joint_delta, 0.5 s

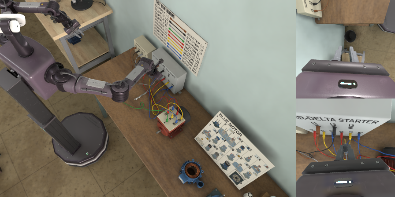R joints 85 69 -101 80 -51 -12 108, 591 -491 185, 42 -14 -89, -18 -98 7, 11. L joints 96 58 -94 118 -68 -6 38, 496 161 287, 33 -23 -92, -87 31 -39, 23. Torso joints 831. Base. Camera -195 -976 1520, 39 29 -87, 59 -80 0

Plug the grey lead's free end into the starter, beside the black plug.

R459490494459576511551489 L499500500501500499500500 B500500500
